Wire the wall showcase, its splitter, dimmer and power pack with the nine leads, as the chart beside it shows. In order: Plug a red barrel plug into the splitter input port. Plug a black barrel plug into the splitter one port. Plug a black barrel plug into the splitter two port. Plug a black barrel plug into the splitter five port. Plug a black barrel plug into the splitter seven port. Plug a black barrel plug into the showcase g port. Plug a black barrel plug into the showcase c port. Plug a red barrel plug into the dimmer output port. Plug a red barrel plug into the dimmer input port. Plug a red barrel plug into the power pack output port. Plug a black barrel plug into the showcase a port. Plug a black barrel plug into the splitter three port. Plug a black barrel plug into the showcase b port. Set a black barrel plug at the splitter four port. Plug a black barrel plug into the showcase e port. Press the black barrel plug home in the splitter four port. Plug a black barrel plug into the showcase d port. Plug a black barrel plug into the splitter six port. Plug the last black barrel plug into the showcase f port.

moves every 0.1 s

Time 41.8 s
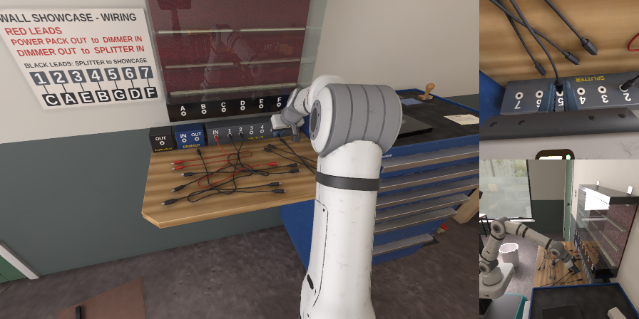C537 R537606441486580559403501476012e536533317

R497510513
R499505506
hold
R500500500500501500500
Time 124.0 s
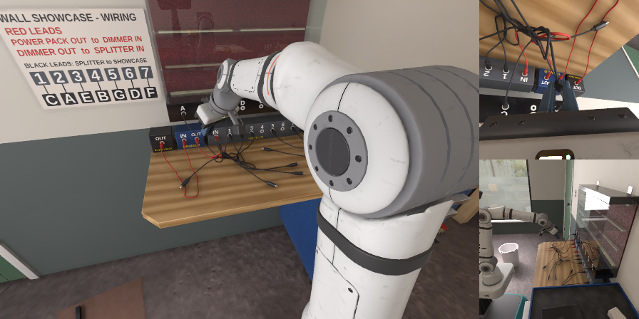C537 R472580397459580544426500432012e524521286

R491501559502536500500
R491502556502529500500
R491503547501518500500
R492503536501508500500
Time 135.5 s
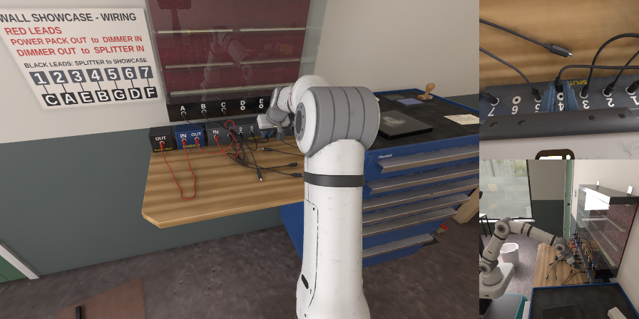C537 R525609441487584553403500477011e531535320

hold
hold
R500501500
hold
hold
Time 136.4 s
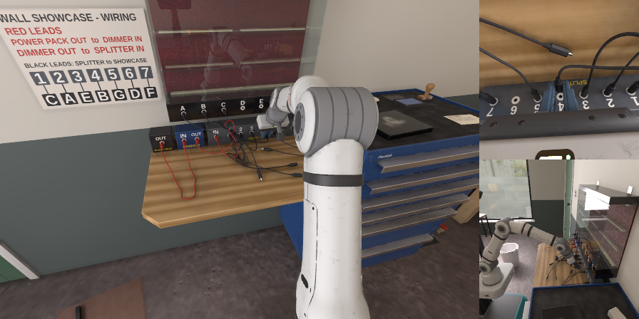C537 R525609442487584553403500476011e531535321

hold
hold
hold
hold
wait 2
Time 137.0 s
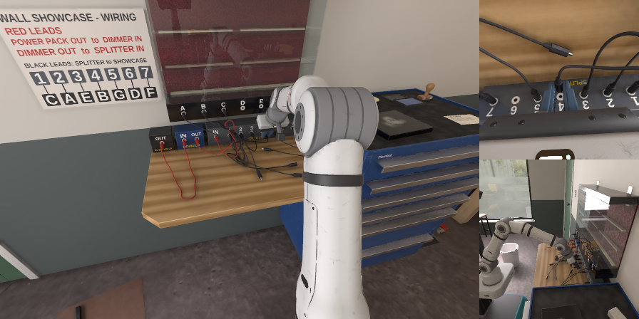C537 R525609442487584553403500476011e531535321

R499499504501500500500
R498499508503500500500
R497499510
R497500510
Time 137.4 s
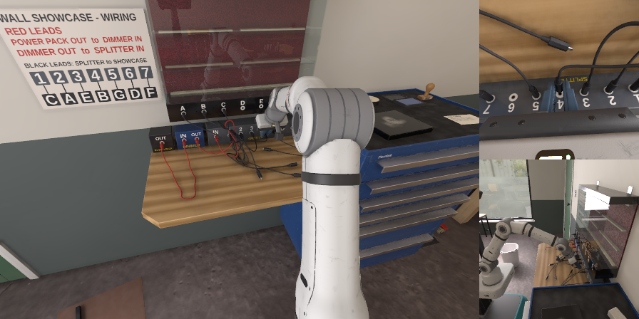C537 R524609445487583555403501476011e531536322

R498499510
R498499510
R498500509
R498500509
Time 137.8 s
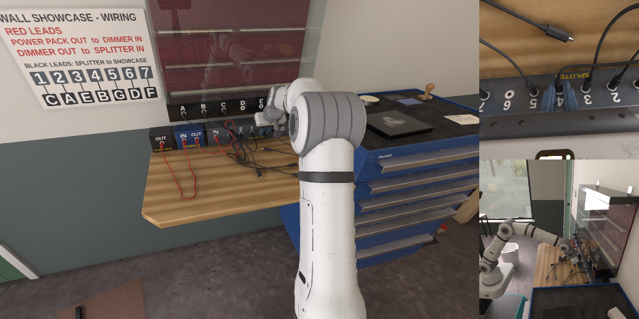C537 R523609448487583554403500476011e530538325

R498499508
hold
hold
R499499503
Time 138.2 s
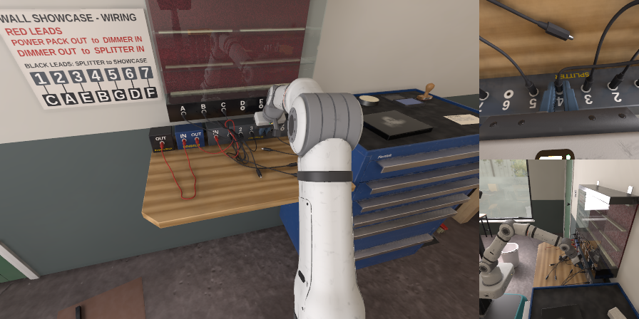C536 R523609449487584553403500476011e530539327

R500499500
R500499499502500501500
hold
hold
hold
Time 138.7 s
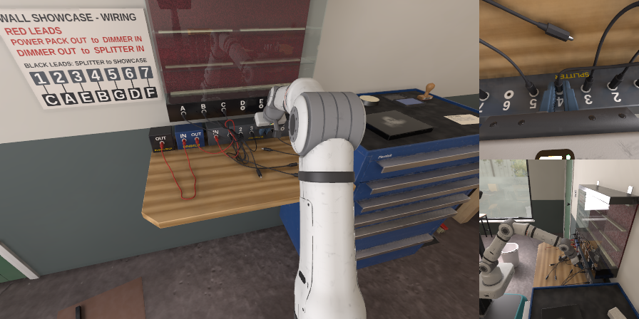C537 R523609448487583555403500476011e530538325

R501498497
R501498493
R502499489
R503500488
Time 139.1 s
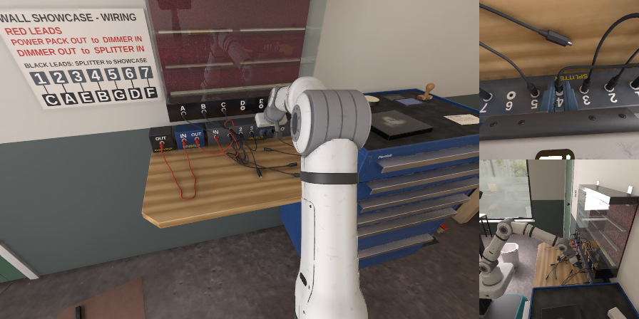C537 R523608446487582555403500476011e531537323

R503501492
hold
hold
R500500499
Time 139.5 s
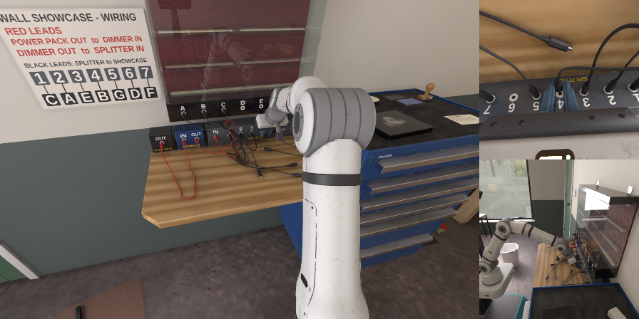C537 R524609444487582555403500476011e531535322

hold
hold
hold
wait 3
R500500499503500500500
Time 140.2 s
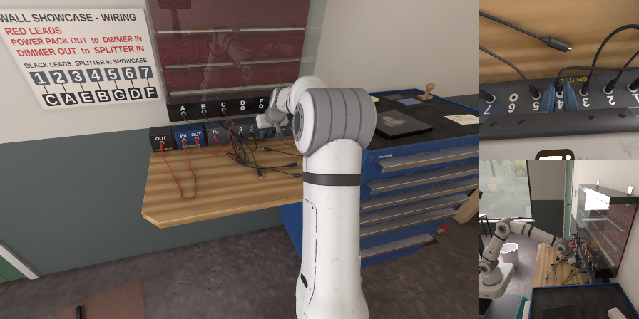C537 R524609444487582555403500476011e531535321

R501501498505500501500
R501501497508500502500
R502501497509500502500
R501500497507500501500
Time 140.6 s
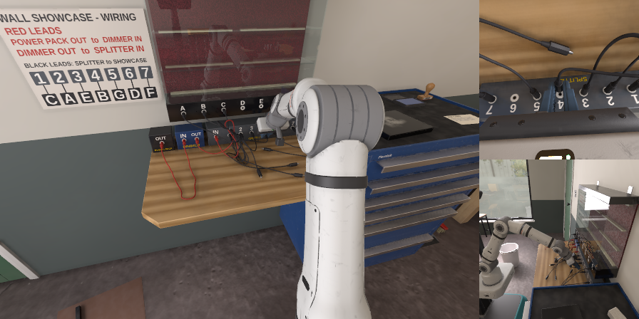C537 R524609443485577563403500476011e531533318

hold
R500500500
hold
R500500500
hold
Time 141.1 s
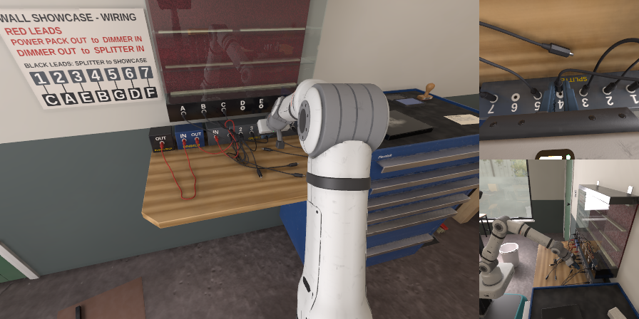C537 R525609442485575565403501477011e531533317

hold
R499499504
R498499508
R497500511
R497500510
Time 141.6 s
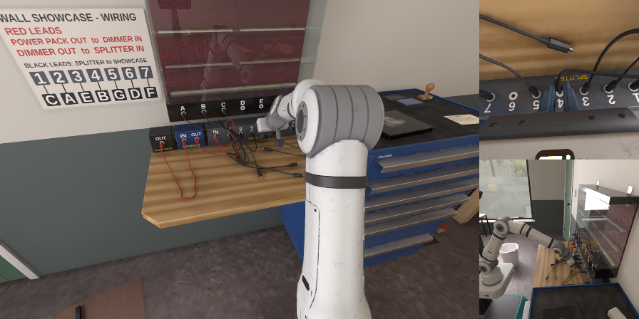C537 R524609445485575564403501476011e531534319

R498499510
R498499509
R498500510
R498500509
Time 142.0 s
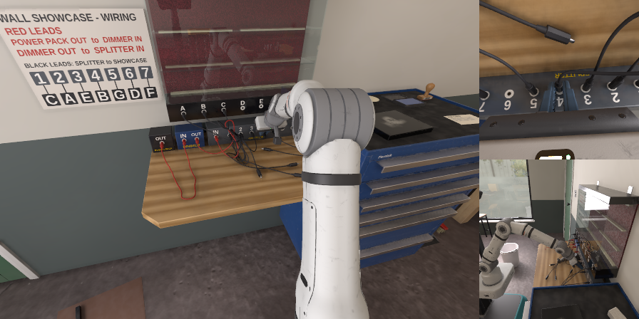C537 R523609449485575564403501477011e531536322

R498499508
R498499507
R498499507502500501500
hold
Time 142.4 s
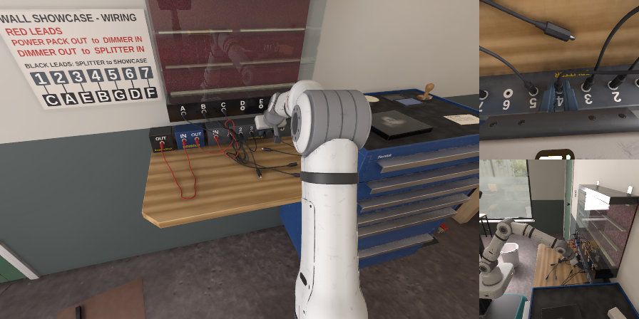C536 R523609450485576563403500476011e531537324

hold
R499499503
R500499500
R500499499
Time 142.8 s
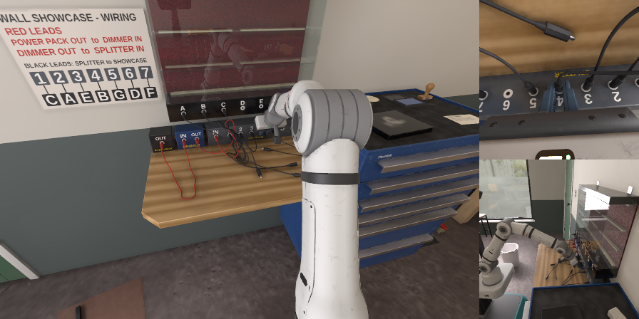C537 R523609449485575564403500477011e531536323

hold
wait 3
R500499499500500500512
hold
hold
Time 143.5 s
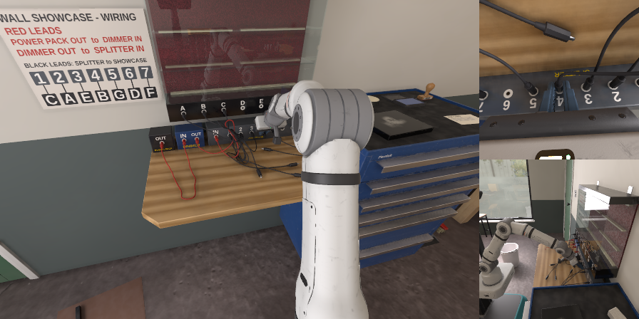C537 R523609449485575565403500477015e531536322

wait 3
R500500500
hold
hold
R501495496
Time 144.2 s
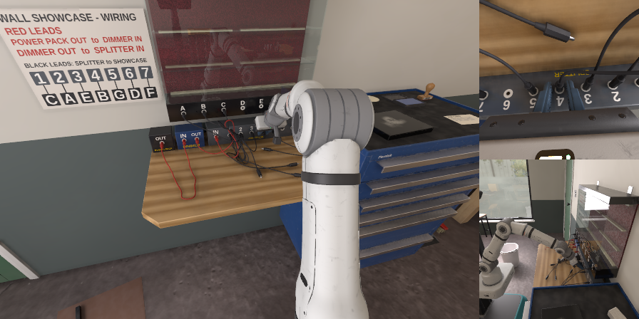C537 R523609449485575565403500477023e531536322

R502488491
R505475483500503500500
R507466478499508500500
R507460481499516500500
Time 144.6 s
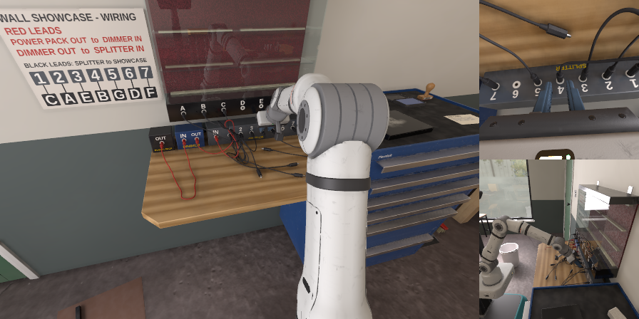C537 R525600443488575565402500481023e531531315

R506460488498524499500
R505460493497531499500
R505457493497536500500
R504459490497539500500
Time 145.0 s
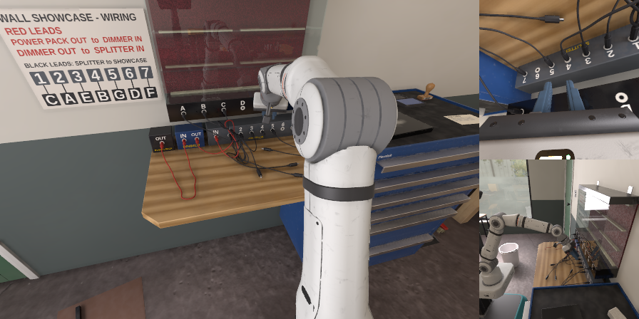C537 R527584439513577562402500520023e527529310

R502464484497541500500
R499471476497542501500
R496478468498543501500
R493486460498543501500
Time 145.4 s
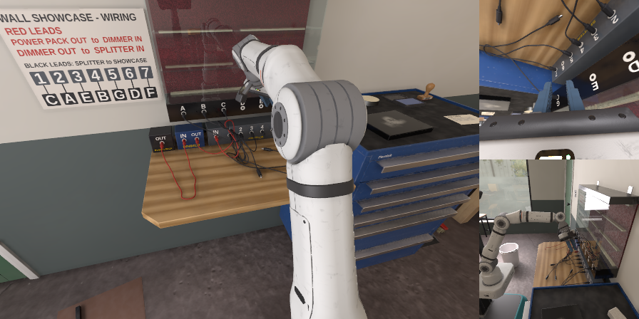C537 R527572431539579546424500565023e521531313

R490494453498542502500
R488499449498542503500
R487504450498542503500
R487511454498542503500
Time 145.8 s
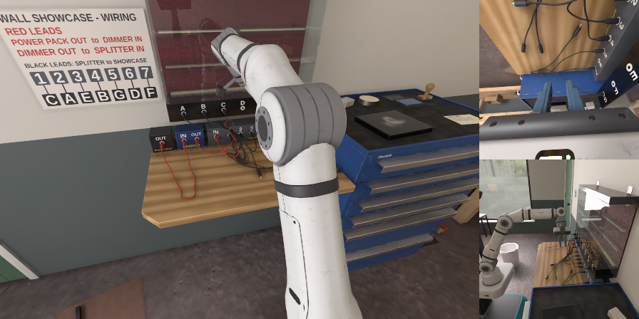C537 R522570410556582512480499598023e516532314

R489518459499542503500
R490526466499543503500
R491534475499543504500
R492542482500542504500
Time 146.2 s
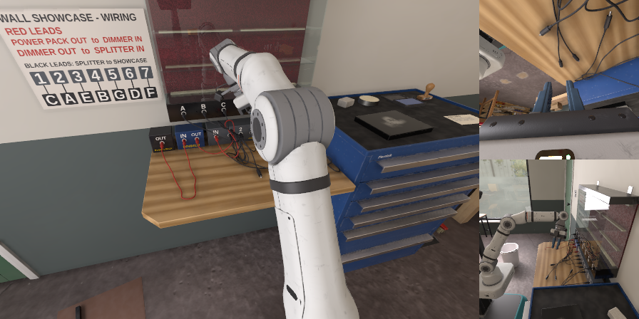C537 R519577397551584484531499595023e515535319

R493547488501542503500
R494549492501541502500
R495549495502539502500
R495542495502534502500
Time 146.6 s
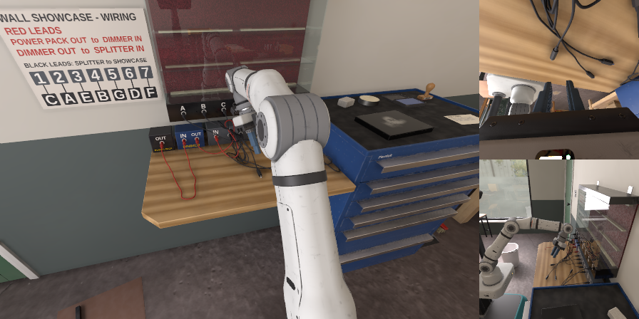C537 R516599393529587459582500557023e518539326

R496532496502527502500
R497521498501518501500
R499510499501509501500
R499504500501503500500
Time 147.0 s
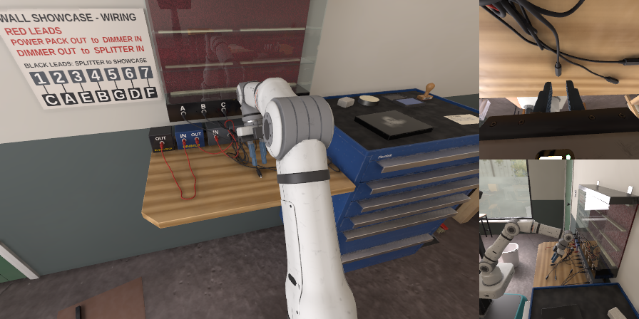C537 R515608392515588454595501532023e520541328

hold
R500500500500500500500
hold
hold
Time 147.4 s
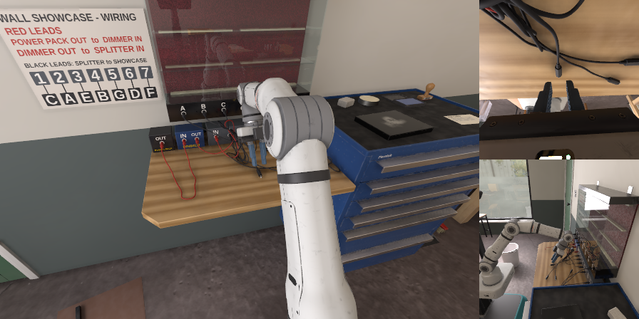C537 R515609392515588455595501532023e520541328

R500504500502500501500
R500508499505500502500
R500515498509501503500
R500519498510501503500
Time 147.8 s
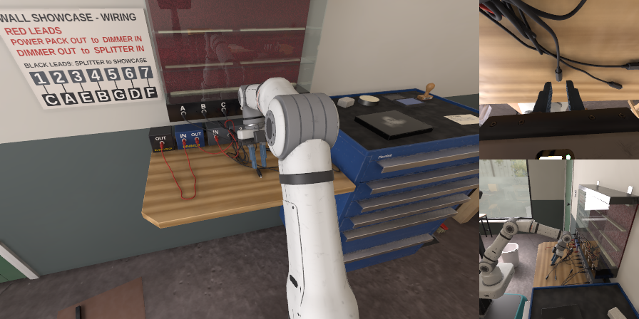C537 R515612392512591460595501531023e521538325

R501519499507501502500
R500515500
R500510501
hold
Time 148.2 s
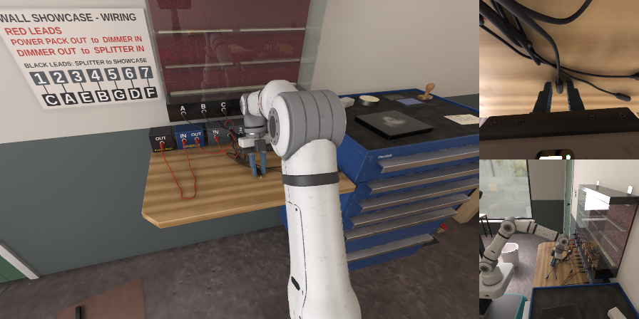C537 R515618392510593466595501531023e522537323

R500501500
hold
hold
R500501500500500500477
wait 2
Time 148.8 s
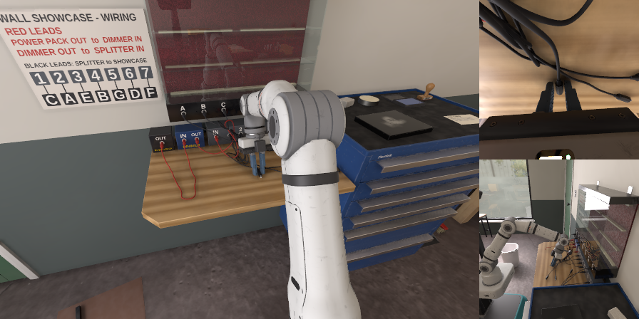C537 R515618392511593466595500530013e522537323

hold
hold
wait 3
R500494500
R500486500500498500500
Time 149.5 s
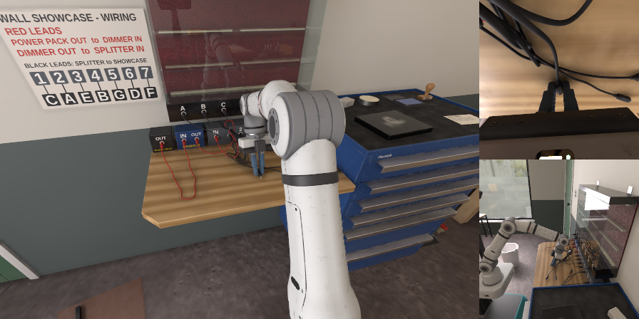C537 R515618392511593466595500530012e522537323

R500471501500492500500
R501461501499484500500
R502460502498473499500
R504465503498464499500
